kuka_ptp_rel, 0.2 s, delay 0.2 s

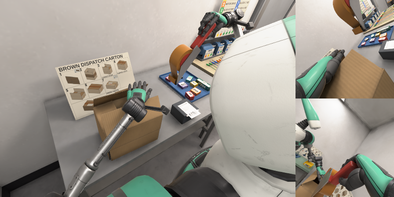R joints 69 51 -8 56 134 -112 -57, 459 -367 479, 4 76 -65, 0 65 76, 17, tips 15 28 124, 24 59 126, 5 61 126, -10 43 56, -22 41 51. L joints 44 28 -56 123 19 -66 36, 462 -57 207, 32 -21 -92, -74 55 -38, 33, tips 55 -104 74, 27 -149 90, 5 -155 100, -18 -145 97, -40 -124 84. Torso joints 282. Base. Camera 48 226 692, 59 -46 -66, -56 -82 7

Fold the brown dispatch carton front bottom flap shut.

R: PTP_REL {A1 -0.87, A2 0.54, A3 0.65, A4 1.66, A5 0.70, A6 0.53, A7 0.71}
R: GRIP(1.8)
L: PTP_REL {A1 -1.81, A2 1.12, A3 -1.50, A4 -0.39, A5 -3.42, A6 3.53, A7 1.56}
L: GRIP(27.5)
L: SET_index({index_x -0.3, index_y 2.5, index_z 2.7})
SET_torso({t1 -0.9})
